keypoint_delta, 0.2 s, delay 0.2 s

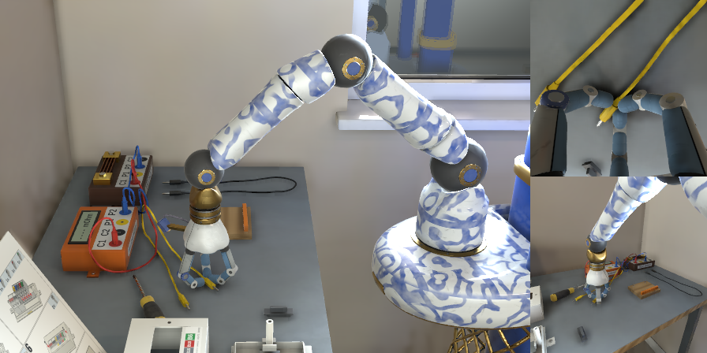R -108 834 1223, 0 100 0, 76 0 65, 7, tips 0 -16 132, 5 5 130, -8 7 130. Base. Camera 833, 0 44 90, 100 -1 0

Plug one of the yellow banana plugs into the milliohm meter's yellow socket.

R500477500505499505495499496t500508496i495495496m506495496 B500500500
